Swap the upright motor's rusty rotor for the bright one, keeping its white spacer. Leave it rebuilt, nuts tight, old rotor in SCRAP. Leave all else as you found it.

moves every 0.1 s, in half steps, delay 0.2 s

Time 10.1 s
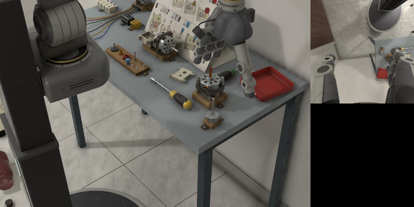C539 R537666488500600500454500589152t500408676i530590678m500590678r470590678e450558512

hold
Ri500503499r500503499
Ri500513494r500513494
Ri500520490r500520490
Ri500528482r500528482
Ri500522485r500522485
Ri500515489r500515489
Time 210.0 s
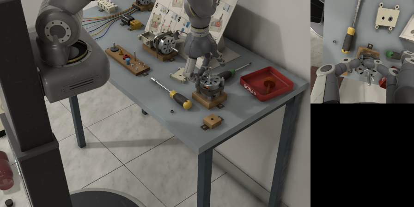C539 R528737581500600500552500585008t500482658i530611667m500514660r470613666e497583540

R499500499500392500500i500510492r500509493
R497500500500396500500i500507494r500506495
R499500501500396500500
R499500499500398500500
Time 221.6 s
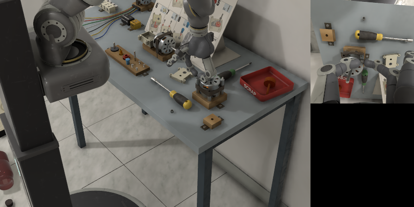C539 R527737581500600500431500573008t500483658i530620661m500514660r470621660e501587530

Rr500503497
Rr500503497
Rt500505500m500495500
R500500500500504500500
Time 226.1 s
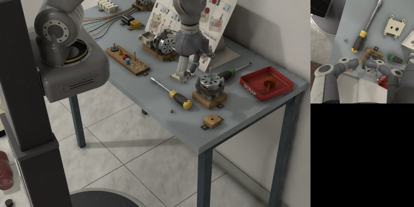C539 R519730575501600502543498590016t500479658i530624657m500518660r470622660e489575535

R470528479501428499500
R469526477501428499500
R469528477501430501500r500503497
R471528477501430501500
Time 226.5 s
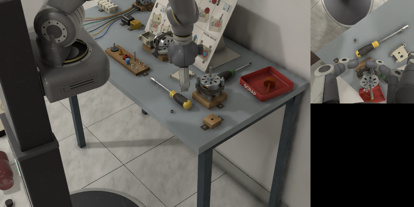C539 R513737570500600503489497599016t500479658i530624657m500518660r470621660e492578531

R473528476501430501500
R474534480501436501500r500503497
R477544483500446500500e528530513
R485544489500466500500e528530525
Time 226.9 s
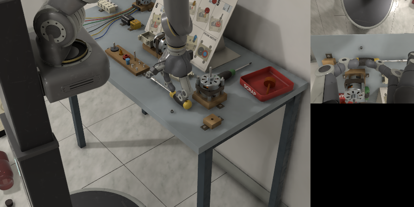C539 R506743565497600504440495580016t500479658i530624657m500518660r470620661e496581528

R494538497500486500500r500503497
R499524499
R500510500r500503497
Rr500507494
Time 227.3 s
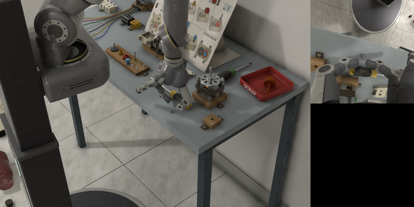C539 R503752563496600503424495564016t500479658i530624657m500518660r470618662e502588532

Rr500507494
hold
hold
R499518499
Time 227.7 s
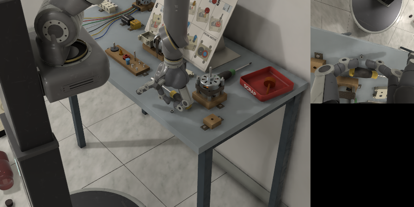C539 R504753563496600503424495565016t500479658i530624657m500518660r470623659e503589534

R499534499
R499534501
R500524500
R499512499e507512505
